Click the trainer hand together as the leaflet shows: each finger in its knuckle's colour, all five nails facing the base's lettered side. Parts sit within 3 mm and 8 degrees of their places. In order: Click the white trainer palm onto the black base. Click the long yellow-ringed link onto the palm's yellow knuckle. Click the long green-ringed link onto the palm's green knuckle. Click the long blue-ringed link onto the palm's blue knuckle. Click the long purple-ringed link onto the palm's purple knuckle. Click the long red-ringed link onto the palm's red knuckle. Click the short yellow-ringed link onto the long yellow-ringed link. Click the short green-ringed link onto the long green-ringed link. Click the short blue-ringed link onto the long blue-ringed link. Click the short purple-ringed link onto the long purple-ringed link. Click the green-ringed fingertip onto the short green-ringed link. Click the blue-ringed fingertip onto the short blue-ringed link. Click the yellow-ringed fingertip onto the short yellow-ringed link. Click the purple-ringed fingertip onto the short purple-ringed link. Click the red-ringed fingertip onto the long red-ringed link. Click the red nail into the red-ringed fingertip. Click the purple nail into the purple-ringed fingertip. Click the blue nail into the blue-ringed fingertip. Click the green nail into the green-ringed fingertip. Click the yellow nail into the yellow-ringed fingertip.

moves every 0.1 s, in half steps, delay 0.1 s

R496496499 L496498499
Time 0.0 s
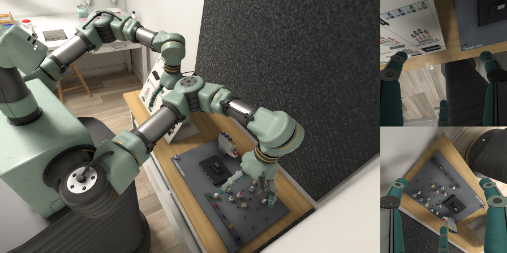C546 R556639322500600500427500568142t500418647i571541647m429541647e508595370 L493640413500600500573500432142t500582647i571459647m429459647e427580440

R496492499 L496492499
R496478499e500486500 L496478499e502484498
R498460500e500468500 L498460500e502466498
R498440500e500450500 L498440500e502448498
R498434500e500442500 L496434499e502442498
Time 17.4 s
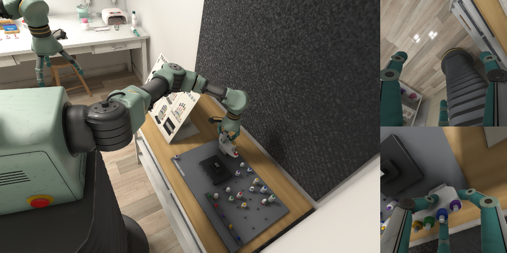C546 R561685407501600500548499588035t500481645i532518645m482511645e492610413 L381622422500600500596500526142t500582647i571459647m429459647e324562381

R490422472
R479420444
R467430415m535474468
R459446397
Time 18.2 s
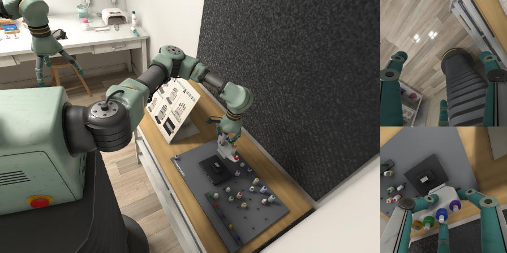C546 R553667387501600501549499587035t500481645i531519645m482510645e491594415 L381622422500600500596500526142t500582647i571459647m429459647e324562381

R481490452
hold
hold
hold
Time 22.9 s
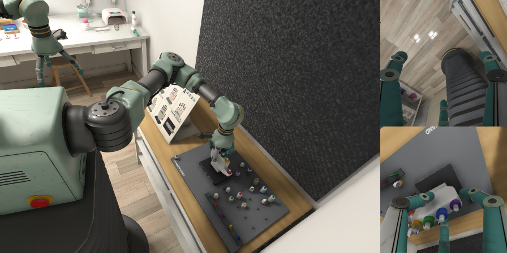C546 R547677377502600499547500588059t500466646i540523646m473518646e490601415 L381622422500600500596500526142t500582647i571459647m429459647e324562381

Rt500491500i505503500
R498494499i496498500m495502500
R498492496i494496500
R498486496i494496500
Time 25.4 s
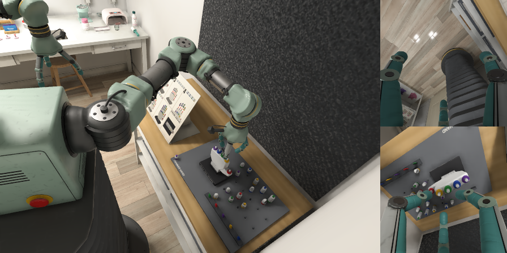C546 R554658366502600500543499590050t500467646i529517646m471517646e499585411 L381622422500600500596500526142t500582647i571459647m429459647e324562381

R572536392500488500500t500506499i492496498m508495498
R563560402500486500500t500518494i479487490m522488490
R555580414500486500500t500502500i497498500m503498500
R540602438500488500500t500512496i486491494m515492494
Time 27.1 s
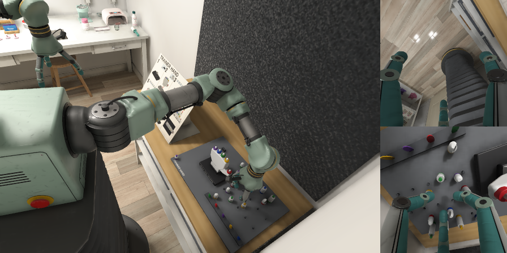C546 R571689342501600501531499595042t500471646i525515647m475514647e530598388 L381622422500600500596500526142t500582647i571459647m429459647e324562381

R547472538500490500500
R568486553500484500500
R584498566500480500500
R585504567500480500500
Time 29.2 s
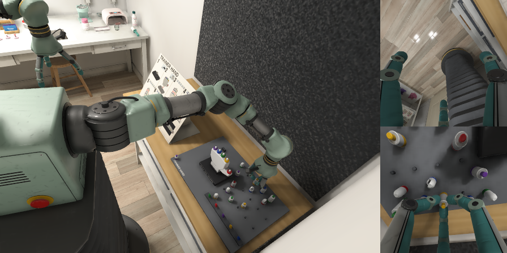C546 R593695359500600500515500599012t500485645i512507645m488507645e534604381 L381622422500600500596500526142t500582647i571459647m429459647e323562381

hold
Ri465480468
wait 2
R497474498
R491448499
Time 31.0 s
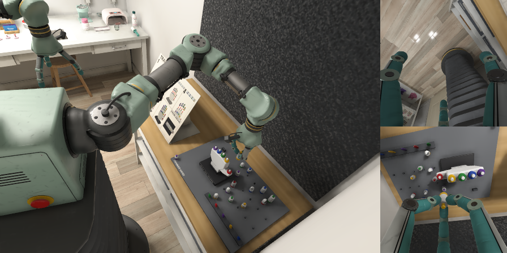C546 R562655365501600500515500599010t500486645i511507644m489507644e508578405 L381622422500600500596500526142t500582647i571459647m429459647e324562381

R468524501
hold
hold
R498498496500502500500m534478466
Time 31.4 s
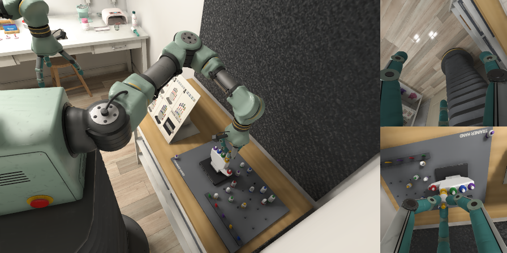C546 R554658366500600500515500599010t500486645i511507644m489507644e503579408 L381622422500600500596500526142t500582647i571459647m429459647e324562381

hold
hold
hold
hold
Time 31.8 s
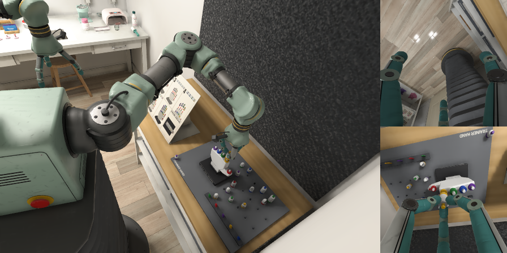C546 R554658366500600500516500599010t500486645i511507644m489506644e503579409 L381622422500600500596500526142t500582647i571459647m429459647e324562381

R498500499
R498502499
R498504499
R501506498
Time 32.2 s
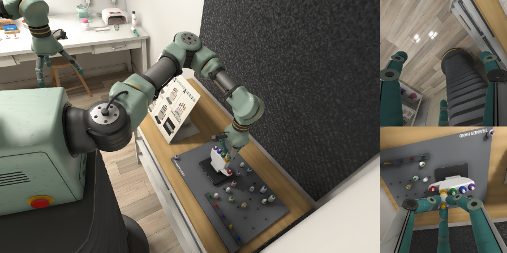C546 R554659366500600500516500599010t500486645i511507644m489506644e503579409 L381622422500600500596500526142t500582647i571459647m429459647e324562381

R501508498i466481469
R499510497
R499510497
R499512497
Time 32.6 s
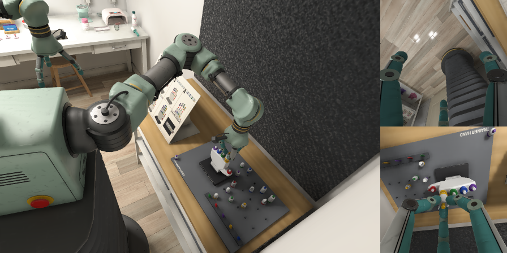C546 R554661366500600500516500599010t500486645i511507644m489506644e503581409 L381622422500600500596500526142t500582647i571459647m429459647e324562381

R499512497
R498514499
R498518499
R498522499
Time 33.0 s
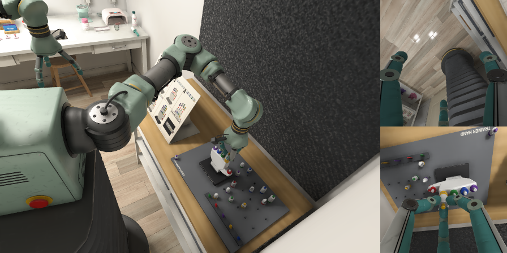C546 R554662366500600500515500599010t500486644i511507644m489506644e503582409 L381622422500600500596500526142t500582647i571459647m429459647e324562381

R501498498500500500500i466480468m535480467
hold
R501500498
hold
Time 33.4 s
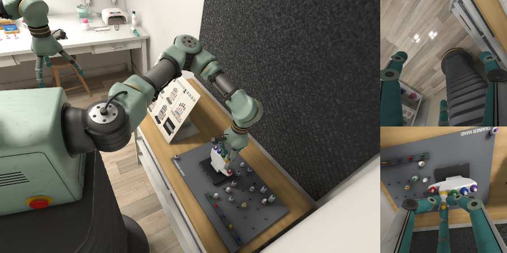C546 R554662366500600499516500599010t500486644i511507644m489507644e503582409 L381622422500600500596500526142t500582647i571459647m429459647e324563381

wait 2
R498500499t500527482i468481472m532481471
R498498499t500513493i484490490m516490490
Rt500499500i500500501m500500501
R498496499t500498500i501501500m499501500
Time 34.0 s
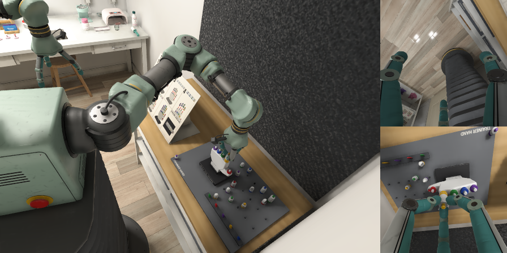C546 R554662366501600499516500599011t500486645i511507644m489507645e503582409 L381622422500600500596500526142t500582647i571459647m429459647e324562381

R498496499499500502500t500498500i502501500m498501500
R499490497t500497499i503502499m498502499
R499466497t500490500i510506500m490506500
R503438495t500488501i510506501m489506501
R522418484502496501500t500491502i509505502
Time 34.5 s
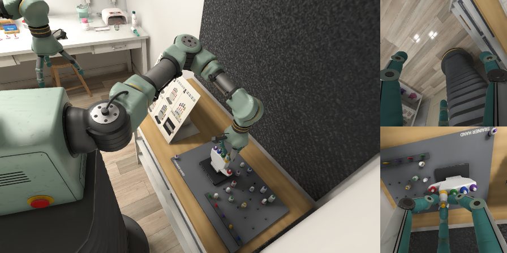C546 R554660366500600499516501599021t500480644i516509644m485509645e503581409 L381622422500600500596500526142t500582647i571459647m429459647e324562381

R548418469502494501500
R580452454502492501500m498501501
R601494443500490500500
R607538441500490500500
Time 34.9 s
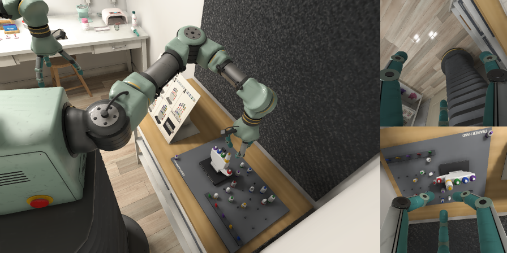C546 R560648363499600500513500599040t500471646i524514646m476514646e508573404 L381622422500600500596500526142t500582647i571459647m429459647e324562381

R605564444501490498500
R596580447501490498500
R589588450501490498500
R585592453501490498500
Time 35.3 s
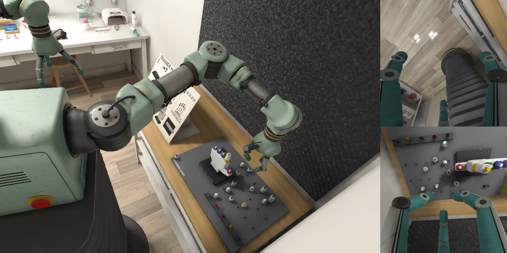C546 R578657353499600499507501600041t500471646i524514646m475514646e524580393 L382622422500600500596500526142t500582647i571459647m429459647e324562381

R585594453501492498500
R586596451501492498500
R585594453501492498500
R574584459501492498500
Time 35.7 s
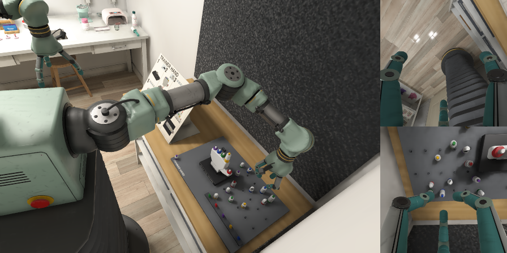C546 R593673346498600500502500600041t500471646i524514646m475514646e537590378 L381622422500600500596500526142t500582647i571459647m429459647e323563381

R557566470500494496500
R532540483500496496500
R515516491
R502502497
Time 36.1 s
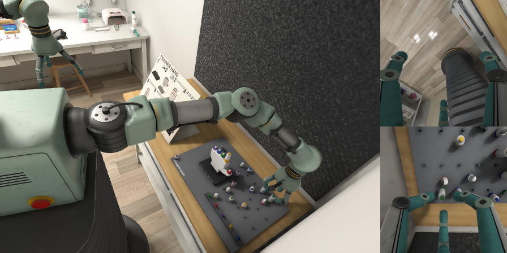C546 R604686340498600500498500600041t500471646i524514646m475514646e545596362 L381622422500600500596500526142t500582647i571459647m429459647e323563381

hold
hold
hold
R498514496t500508500i494496500m507496500
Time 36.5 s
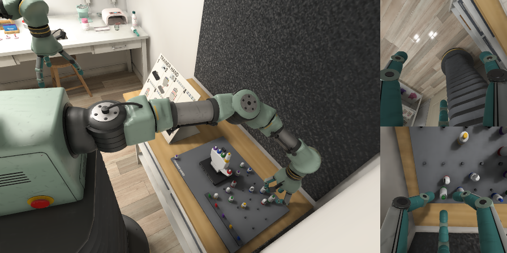C546 R604687340499600500497500600041t500471646i524514646m475514646e545596361 L381622423500600500596500526142t500582647i571459647m429459647e323563381

R497528498501500498500t500512500i491494500m510494500
R497540498t500512500i491494500m510494500
R497536498t500503500i498499500m502499500
R498524499t500509496i488493494m512493494
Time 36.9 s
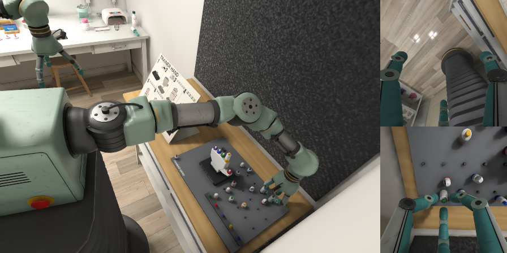C546 R604691340500600500497500600023t500481647i518510646m483510647e546597358 L381622422500600500596500526142t500582647i571459647m429459647e324563381

Rt500503500i498499500m503498500
Ri498499501
Rt500507496i491495495m509495495
Rt500520487i474485481m525486480
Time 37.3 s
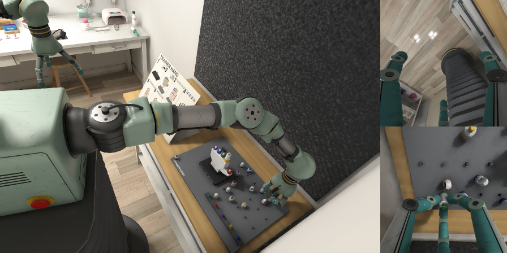C546 R604694340500600500497500600015t500485646i515508646m487508646e547598356 L381622422500600500596500526142t500582647i571459647m429459647e324563381

Rt500526481i467481471m532482470
R498496496t500525483i468482473m531483473
Rt500527481i466481469m533481470
Rt500527481i465480468m533481469
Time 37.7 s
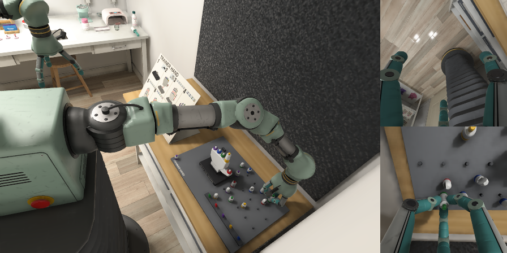C546 R605694340500600500497500600011t500487644i513507644m489507644e547598356 L381622422500600500596500526142t500582647i571459647m429459647e324563381

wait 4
R495496497
hold
hold
hold
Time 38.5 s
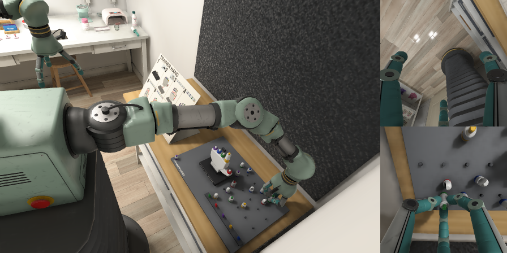C546 R604694340500600500497500600010t500487644i513507644m489506644e547598356 L381622422500600500596500526142t500582647i571459647m429459647e324563381

R494470498
R490442501500502500500
R471416512500508500500e471470579 Le505504503
R449404527500514500500
R432398539500518500500
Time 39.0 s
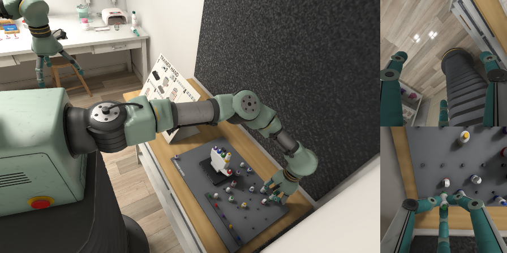C546 R603688340500600500499500600010t500487644i513507644m489506644e545596363 L381622422500600500596500526142t500582647i571459647m429459647e324563381

R425396542500518500500i465480467
R424398541500518500500
R424402541502518501500
R422404540502518501500
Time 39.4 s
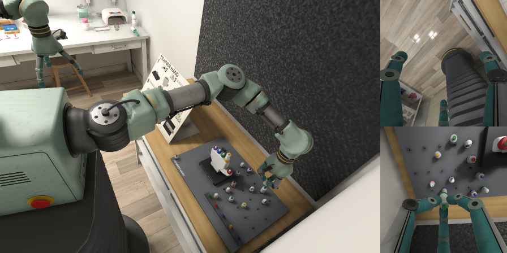C546 R591671347501600500509500600010t500487644i513507644m489506644e535588381 L381622423500600500596500526142t500582647i571459647m429459647e323563381

R421404542501518503500
R421404542501518503500
R417406544499520502500
R413414546499520502500
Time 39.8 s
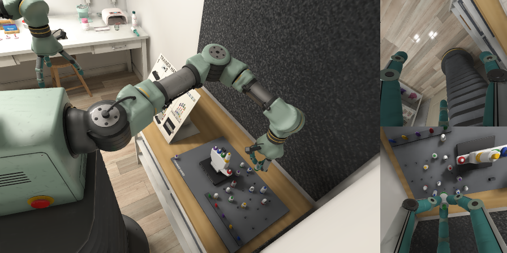C546 R579655355501600500519500598010t500487644i513507644m489506644e523579394 L381622422500600500596500526142t500582647i571459647m429459647e324563381

R406426549499520502500
R400448555501518503500
R398478555502518501500
R409522549502516501500
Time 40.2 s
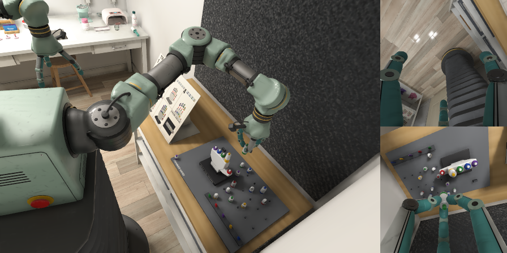C546 R563642363501600500530500595010t500487644i513507644m489506644e508572404 L381622422500600500596500526142t500582647i571459647m429459647e324563381

R430562536499514502500
R459580519499510502500
R481576507e487556516
R494548498
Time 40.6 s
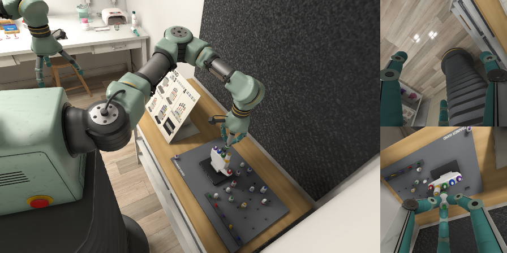C546 R550649371501600500538500592010t500487644i513507644m489506644e496578412 L381622422500600500596500526142t500582647i571459647m429459647e324563381

R498522496
hold
Rt501527482i465480466m534482470
hold
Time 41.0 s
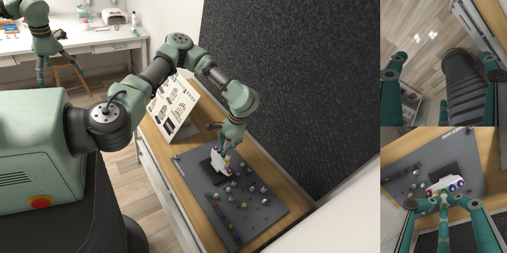C546 R550656371500600500539500592010t500487644i513507644m489506644e496582412 L381622422500600500596500526142t500582647i571459647m429459647e324563381

hold
hold
hold
R501498498
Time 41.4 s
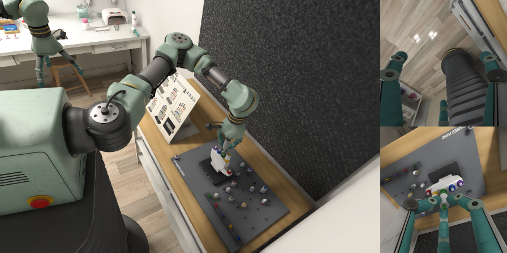C546 R550656371500600500539500592010t500487644i513507644m489507644e496582412 L381622422500600500596500526142t500582647i571459647m429459647e324563381

hold
hold
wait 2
R500500496502500501500
R500506496503500502500
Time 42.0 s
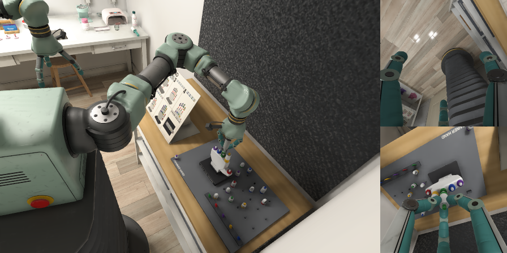C546 R550656371500600500539500592010t500487644i513507644m489507644e496582412 L381622422500600500596500526142t500582647i571459647m429459647e324563381

R500508496
R500508496504500500500
R500506496
R499508497
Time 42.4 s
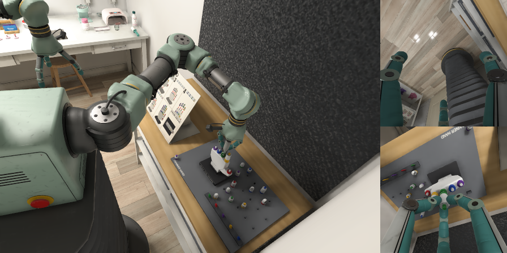C546 R551658371499600501539499592010t500487644i513507644m489507644e498582412 L381622422500600500596500526142t500582647i571459647m429459647e324563381

R499510497
R499512497
R499512497
R499512497
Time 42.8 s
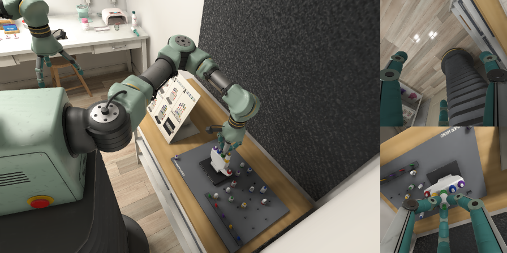C546 R551660371499600502539498592010t500487644i513507644m489507644e498584411 L381622422500600500596500526142t500582647i571459647m429459647e324563381

R498514499
R498520499
R498522499
R501498498t500527481i466480470m533480469
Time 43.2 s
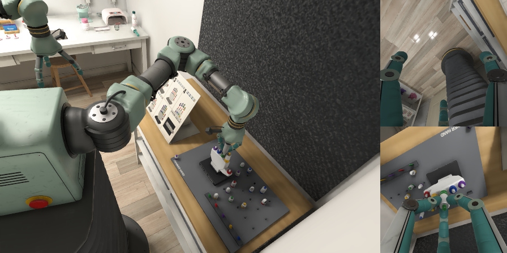C546 R551660371500600502539498592010t500488644i512507644m489507644e498585412 L381622422500600500596500526142t500582647i571459647m429459647e324563381

R500498500
hold
hold
hold
